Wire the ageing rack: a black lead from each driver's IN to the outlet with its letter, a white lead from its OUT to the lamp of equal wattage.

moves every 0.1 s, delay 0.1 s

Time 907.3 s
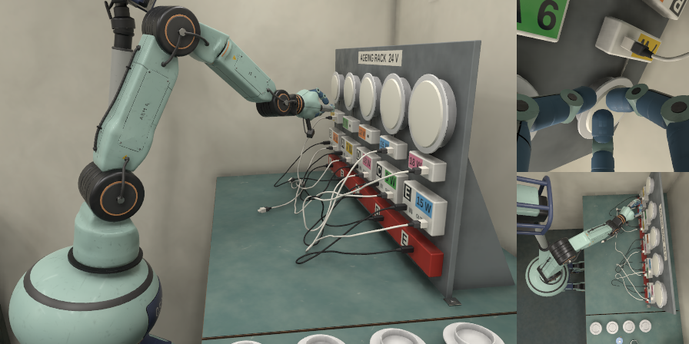C517 R551542563569521569434480573020t500481646i515509645m485509645e446484471

R484501459494511519500
R487504465494511517500
R488505470494511515500
R487506470494512515500
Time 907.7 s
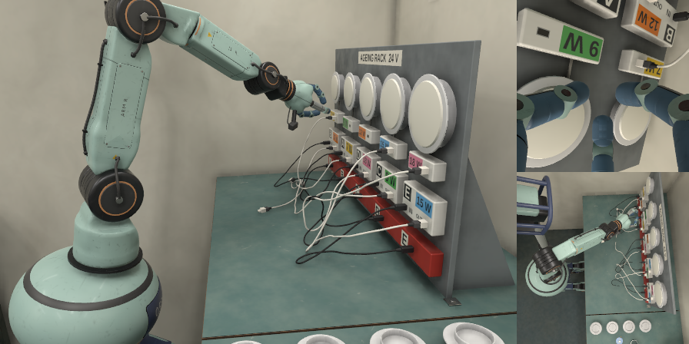C517 R546543547570543556451472583025t500479647i518510646m482510646e437480465

R485508465494515515500
R483511461493517516500
R481513460491519516500
R481514462490521515500
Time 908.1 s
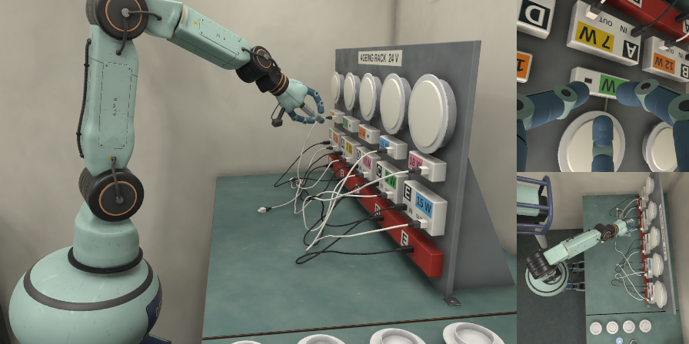C517 R539548529567566533480473594025t500479647i518510646m482510646e429478459

R481515465489521512500
R483515470489519510500
R485514476490516507500
R488514482491512505500
